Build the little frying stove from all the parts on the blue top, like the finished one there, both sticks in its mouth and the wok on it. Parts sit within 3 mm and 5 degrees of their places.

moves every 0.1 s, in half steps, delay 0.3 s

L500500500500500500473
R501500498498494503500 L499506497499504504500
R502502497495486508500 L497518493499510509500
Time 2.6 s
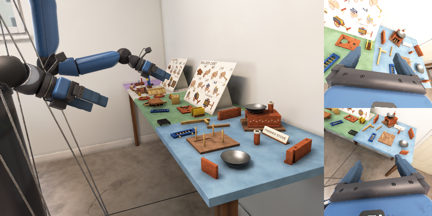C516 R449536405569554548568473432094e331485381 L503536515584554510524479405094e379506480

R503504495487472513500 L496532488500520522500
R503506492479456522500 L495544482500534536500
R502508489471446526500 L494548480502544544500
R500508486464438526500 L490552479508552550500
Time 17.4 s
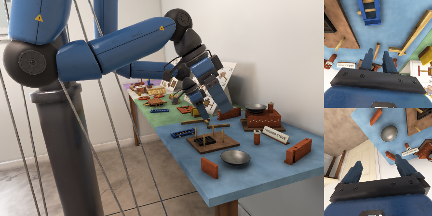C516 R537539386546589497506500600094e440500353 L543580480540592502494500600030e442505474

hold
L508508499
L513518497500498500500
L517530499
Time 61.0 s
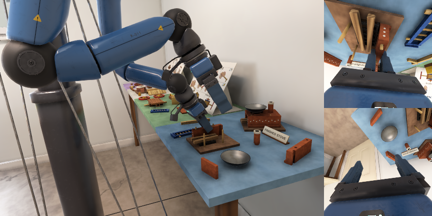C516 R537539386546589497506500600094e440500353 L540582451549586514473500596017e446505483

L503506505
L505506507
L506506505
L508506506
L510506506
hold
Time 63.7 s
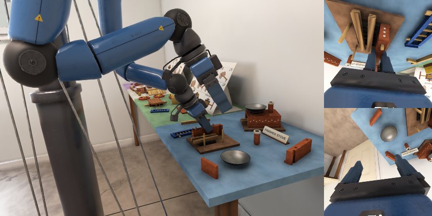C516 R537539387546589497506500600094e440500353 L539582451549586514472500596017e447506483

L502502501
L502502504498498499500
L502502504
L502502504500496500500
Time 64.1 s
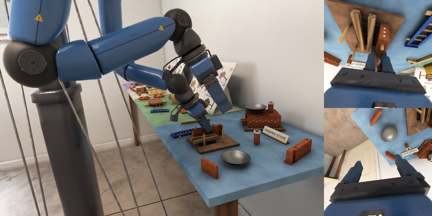C516 R537539386546589497507500600094e440500353 L539582451549586514472500596017e447506483

L502504504500498500500
hold
L499504504
L497504503
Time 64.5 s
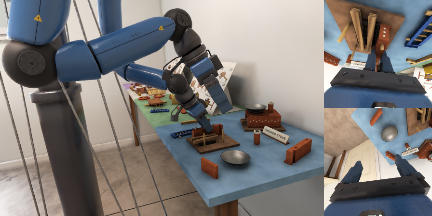C516 R537539386546589497507500600094e440500352 L540582451549586515471500596017e447505483

L498506506
hold
L496506507
L498506509
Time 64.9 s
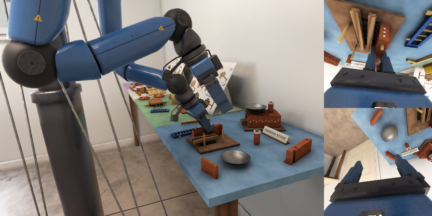C516 R537539386546589497506500600094e440500353 L540582451550586515471500596017e447505483

L497506510499502502500
hold
hold
L496506507
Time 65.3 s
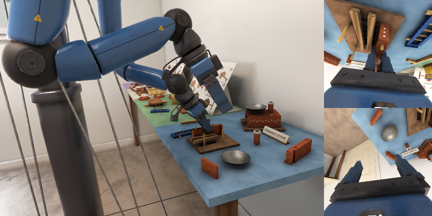C516 R537539386546589497507500600094e440500353 L540582452550586514472501596017e446505483

L496502505
L496500502
L497500500502500501500
L497502500
L498504499
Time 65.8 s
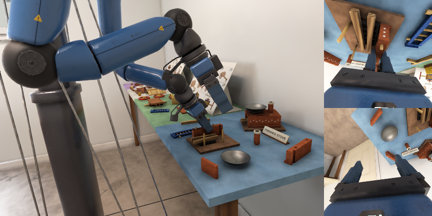C516 R537539386546589497506500600094e440500353 L540582452550586513472501596017e446505483

hold
L498504499499502502500
hold
L500506500
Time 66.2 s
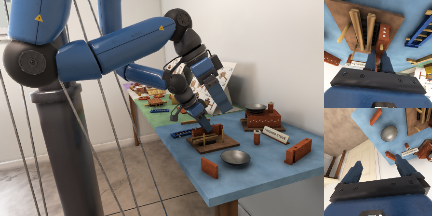C516 R537539386546589497506500600094e440500353 L540582451550586514472500596017e446505483

L500504500499498502500
L500504500499494502500
L502504501499494502500
L503506500499498502500
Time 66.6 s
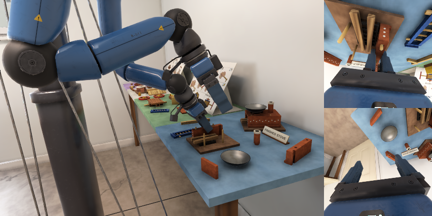C516 R537539386546589497506500600094e440500353 L539582451550586514472501596017e446505483

L501504498499502502500
L500504500
L503504500499504502500
hold
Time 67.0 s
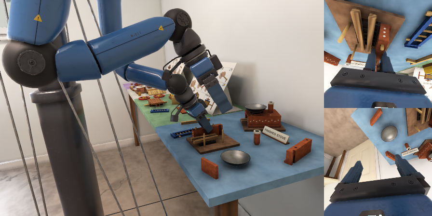C516 R537539386546589497506500600094e440500353 L540582451550586515471500596017e447505483

L501504498499498502500
L498504499499494502500
hold
L499506502499498502500
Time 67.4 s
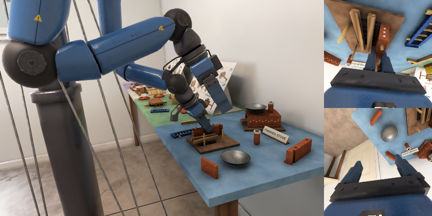C516 R537539386546589497506500600094e440500353 L540582451550586514472501596017e447505483

L497504500499500502500
hold
L499504502499504502500
L499504502499506502500
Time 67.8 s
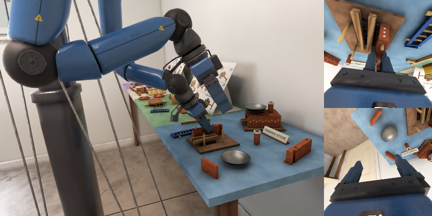C516 R537539386546589497506500600094e440500353 L540582451550585515471500596017e447505483

L500504503499500502500
L500504503500494500500
L502506504
hold
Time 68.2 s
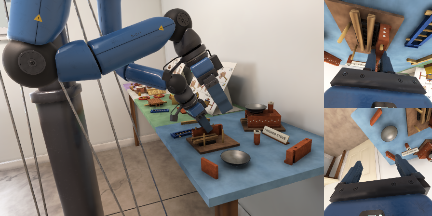C516 R537539386546589497506500600094e440500353 L539582451550586514472501596017e446505483

L503504503
hold
L503504503499502502500
L502506501
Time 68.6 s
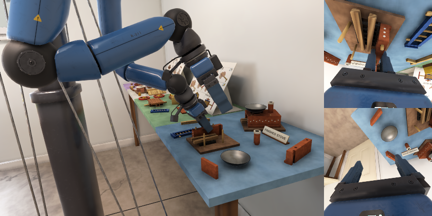C516 R537539386546589497506500600094e440500353 L540582451550585515471501596017e447505483

L501506498500504503500
hold
L498504499499500502500
L497504497499496502500
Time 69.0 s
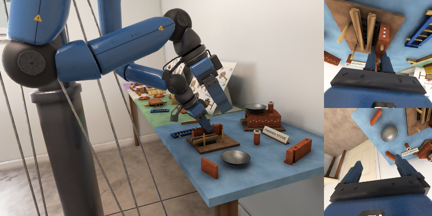C516 R537539386546589497506500600094e440500353 L540582452550585514472500596017e447505483

L497504497499494502500
L497504500
L497504500499498502500
L494504500
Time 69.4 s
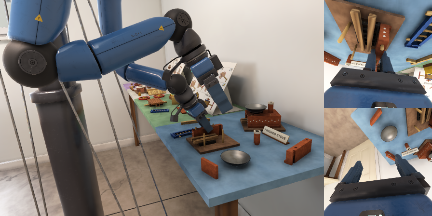C516 R537539386546589497506500600094e440500353 L540582451550585515471500596017e447505483

L496504502
hold
hold
L497502500500502503500
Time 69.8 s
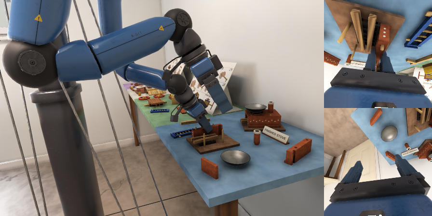C516 R537539386546589497506500600094e440500353 L539582451550585515471500596017e447505483

L496504502498504506510
L496506502498504506509
hold
hold
hold
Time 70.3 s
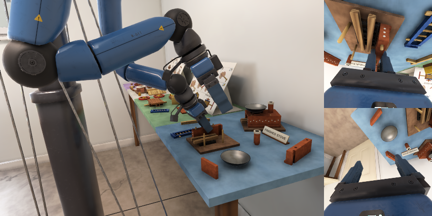C516 R537539386546589497506500600094e440500353 L539582451549586514472501596017e446505483

hold
hold
hold
hold
